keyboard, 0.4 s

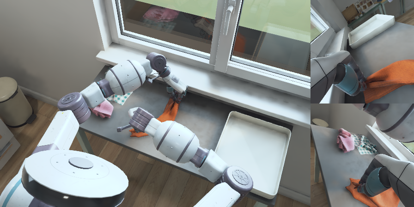R -145 1269 813, 1 100 -1, -21 1 98, 0, tips 22 48 154, 25 67 156, 9 55 78. L 60 1269 984, 1 100 -1, -94 1 35, 0, tips 19 -45 153, 25 -65 155, 9 -56 78. Base. Camera 1315, -3 80 60, 100 4 0

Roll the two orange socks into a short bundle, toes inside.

R> a10 f10 w3 q1 L> a12 f11 w7 q1 index 0 1 0
